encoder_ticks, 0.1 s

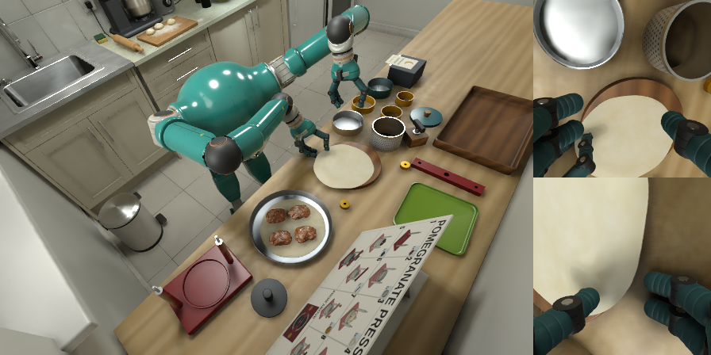R joints 130 20 -80 116 68 -74 -96, 344 194 927, 37 38 -85, -59 -61 -53, 34, tips 0 -26 146, 12 25 146, -12 25 146. L joints -22 112 86 128 -66 102 78, 343 319 1071, 23 9 -97, 91 34 25, 59, tips 0 39 145, 12 -37 147, -12 -38 147. Torso joints 394. Base. Camera 873 -271 1658, -58 26 -78, 54 83 -12
3522,2277,1134,3364,2816,1211,957,34,0,-26,146,12,25,146,-12,25,146,1800,3319,3027,3504,1296,3211,2934,59,0,39,145,12,-37,147,-12,-38,147,394,0,0,2048

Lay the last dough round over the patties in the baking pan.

3515,2284,1132,3342,2817,1224,933,35,0,-27,145,12,25,147,-12,25,147,1800,3319,3027,3504,1296,3211,2934,60,0,39,145,12,-38,147,-12,-38,147,394,0,0,2048
